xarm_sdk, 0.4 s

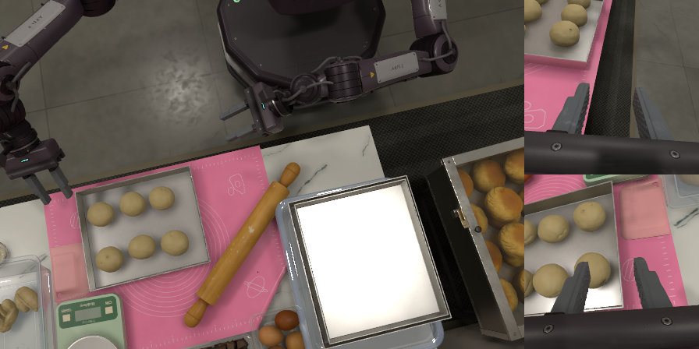R 485 -704 117, 73 14 -67, 0 -98 -20, 44. L 408 -301 97, 6 -89 -46, -100 -7 1, 44. Camera 772 -306 1103, -23 5 -97, 23 97 0
right.set_servo_cartesian([484.7, -703.7, 117.4, -163.7, -45.7, -11.7])
right.set_gripper_position(338)
left.set_servo_cartesian([408.4, -300.6, 97.2, 179.2, -62.9, -85.2])
left.set_gripper_position(338)

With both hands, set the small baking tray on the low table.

finish()
